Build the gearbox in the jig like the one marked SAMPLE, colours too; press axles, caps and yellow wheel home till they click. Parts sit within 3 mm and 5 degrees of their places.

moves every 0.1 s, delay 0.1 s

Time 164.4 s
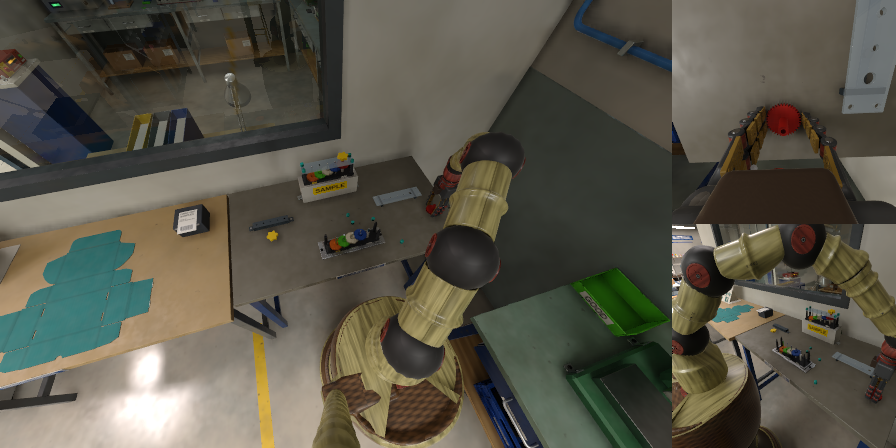C559 R616722407500600500473500596053e580584335

R499498498500500500490
R499498498500500500490
R499498499500500500490
hold
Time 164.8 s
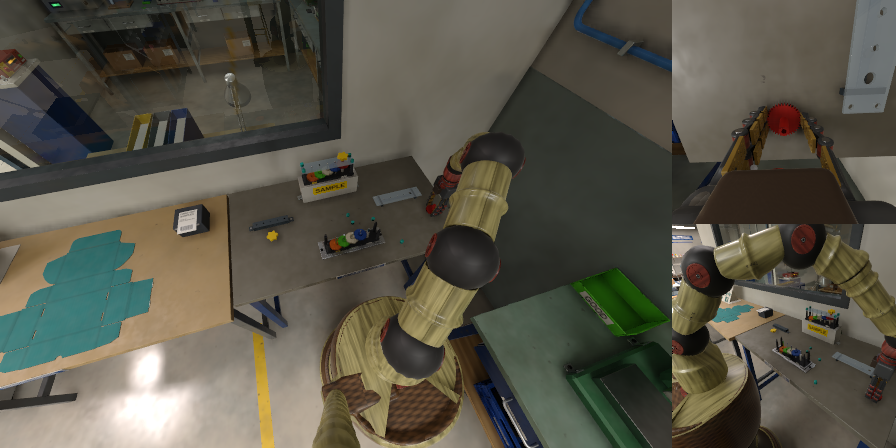C559 R616722407500600500473500596052e580584335

hold
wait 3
R497490497
R492481494
R481473490
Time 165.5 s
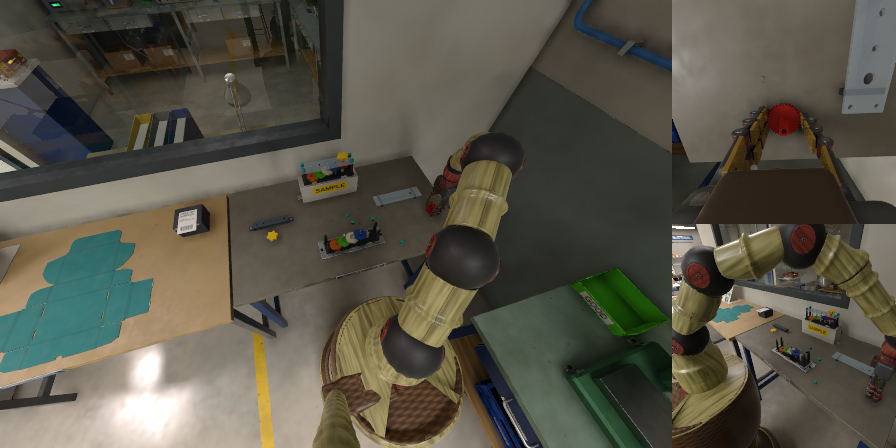C559 R615720406500600500473500596052e578581333

R469471484
R461472480
R457475479
R456478479
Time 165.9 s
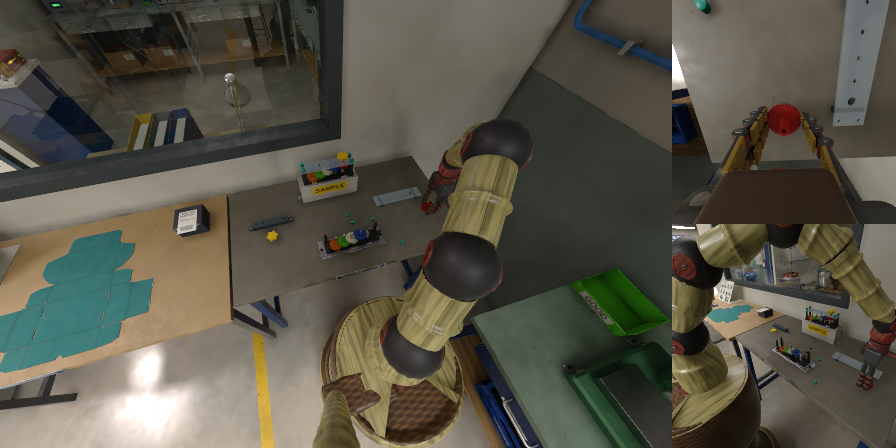C559 R600707399500600501473499596052e569568325

R456481478
R455482477
R454482477
R454484477
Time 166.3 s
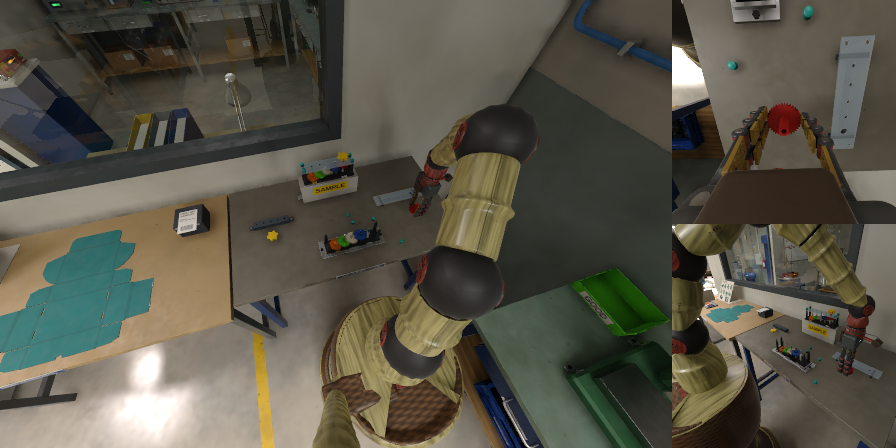C559 R581700390500600501474500596052e558558316

R454485477
R454486477
R453487477
R453490477
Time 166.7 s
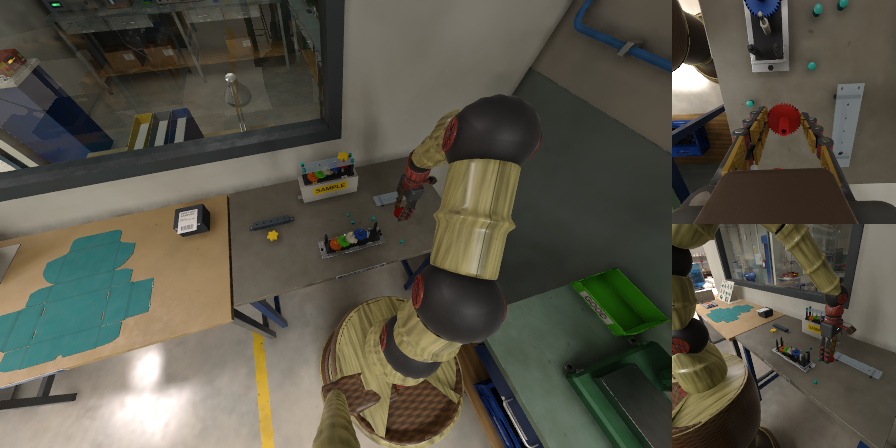C559 R563695382500600500474500596052e548551306

R453492477
R454494477
R457497478500500500500
R465503482
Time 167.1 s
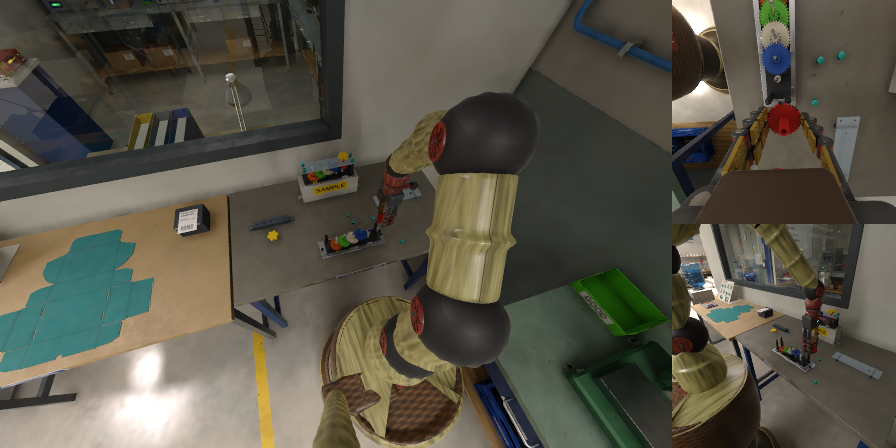C559 R541692372501600501474500596052e540547299

R474509487
R486511493
R495509498
R500504499
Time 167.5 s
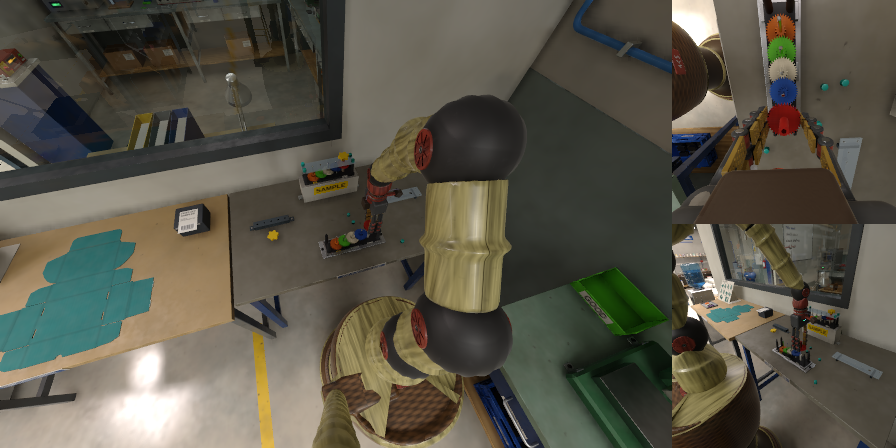C559 R534697368501600500474500596052e538548299

R501500499
hold
hold
hold
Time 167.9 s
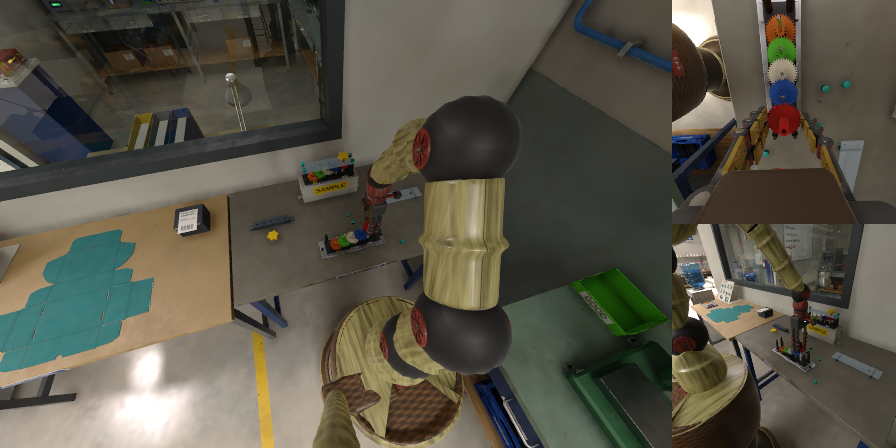C559 R534697368500600500474500596052e537548300

hold
R501499500
hold
hold
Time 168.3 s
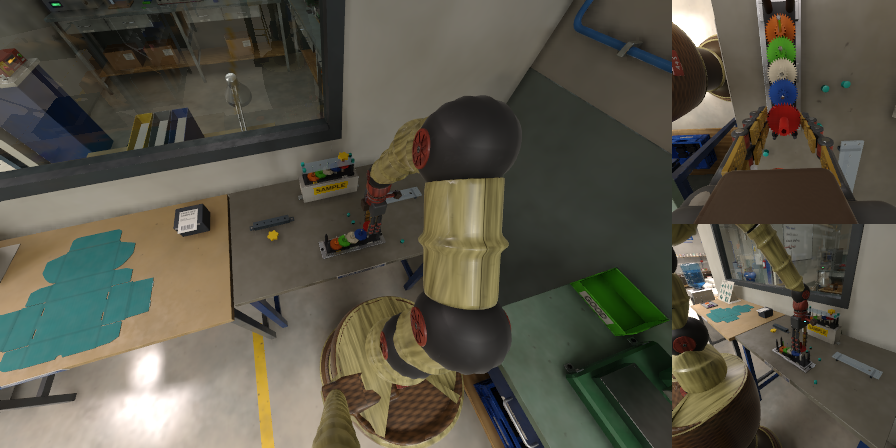C559 R534697368500600500474500596052e538548300

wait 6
R501499499
R502501499
R501503499
R501504499
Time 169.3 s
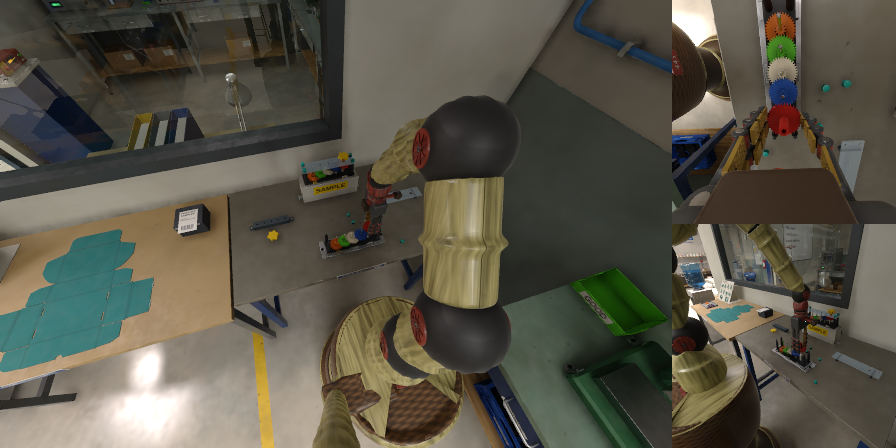C559 R535698368500600500474500596052e538548301

R500504499
R500503499
R501502499
R501501499
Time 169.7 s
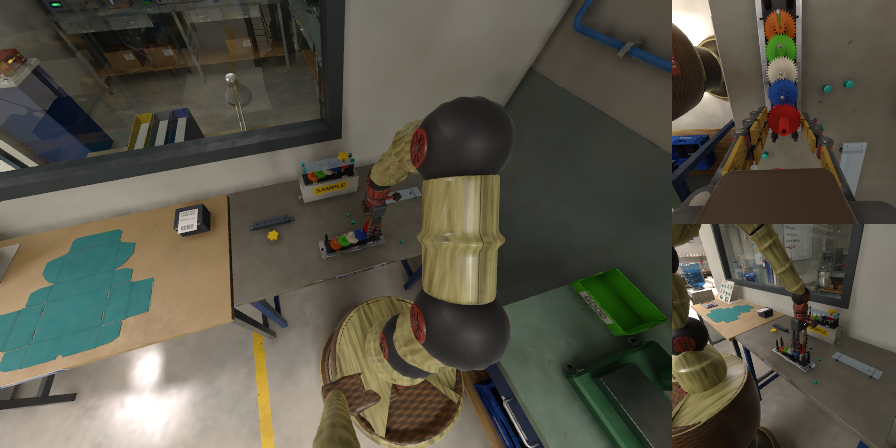C559 R535700368500600500474500596052e538549302

hold
hold
hold
R500506499
R500513499
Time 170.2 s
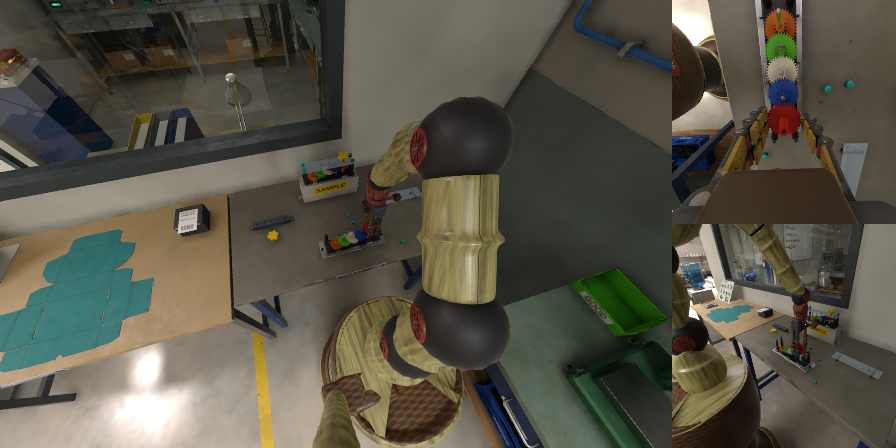C559 R535701369500600500474500596052e538550303

R501514499
R501508500
R500503499
hold
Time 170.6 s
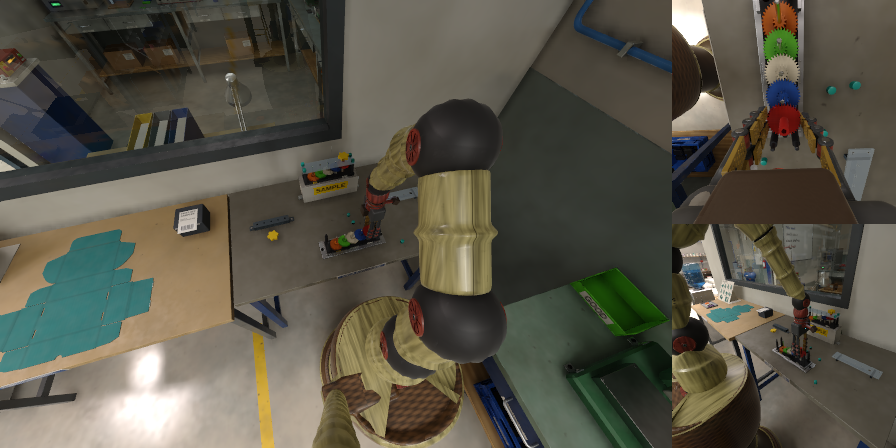C559 R535706368500600500474500596052e537552306

R501499499
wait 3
R500499499500500500513
hold
hold
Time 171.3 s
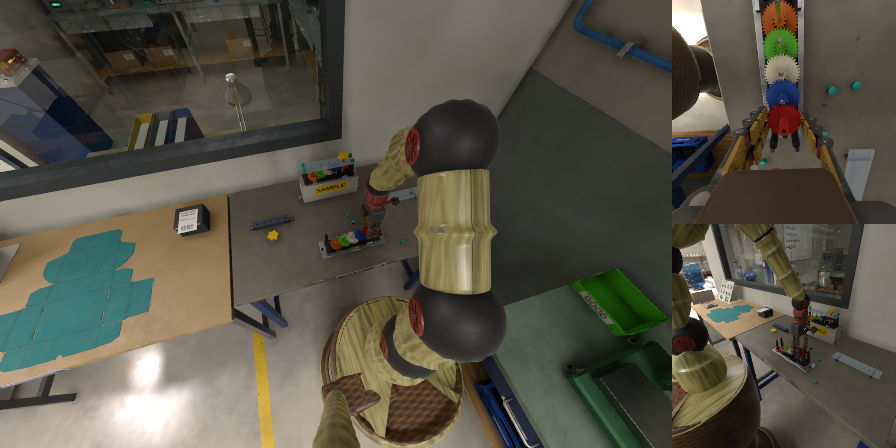C559 R534706368500600500474500596052e537552306

hold
hold
R501498499
hold
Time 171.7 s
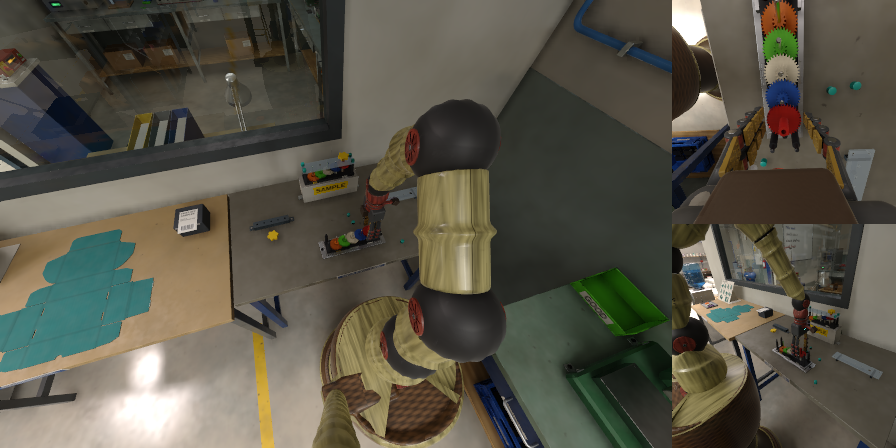C559 R535706368500600500474500596065e537552306

hold
R500494499
R500485499
R503474502
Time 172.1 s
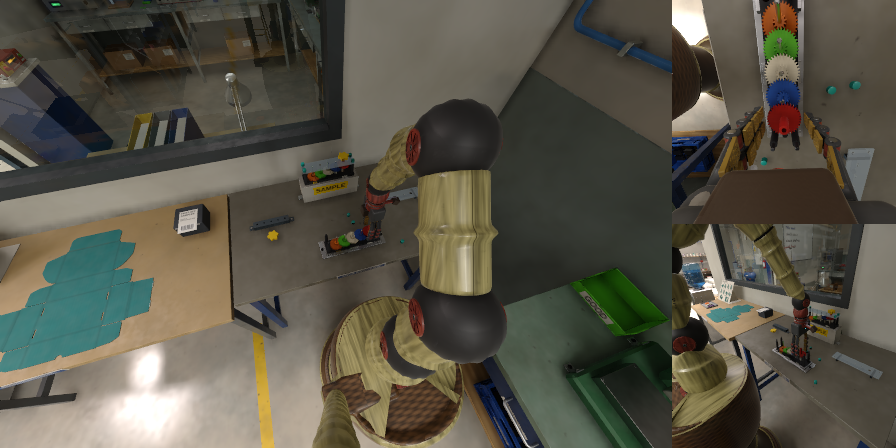C559 R535702368500600500474500596065e538551304

R507467508
R514469518500500500508
R522476529
R527486537
